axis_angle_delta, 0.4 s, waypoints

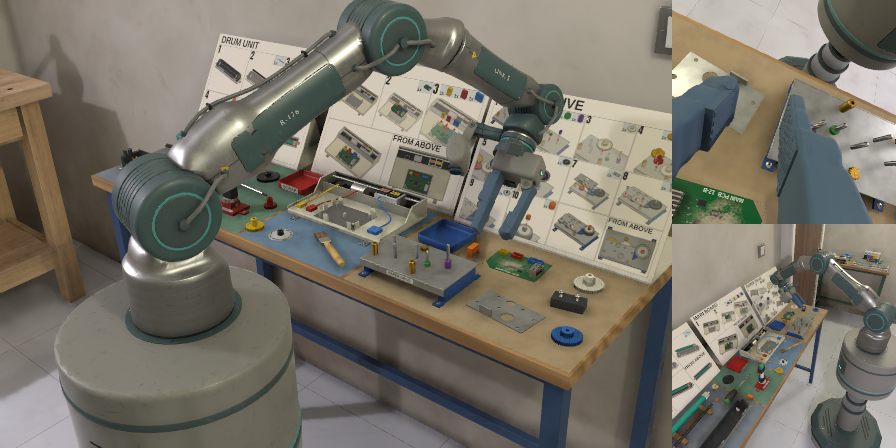R 401 -386 122, -69 26 -68, 28 96 8, 35. Base. Camera -778 -559 741, 83 31 -46, 33 -94 -6

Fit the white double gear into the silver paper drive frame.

position: 1.1 -7.0 0.0; rotation: 0.06 0.10 0.99 27.7
base: 0.0 0.0 0.0
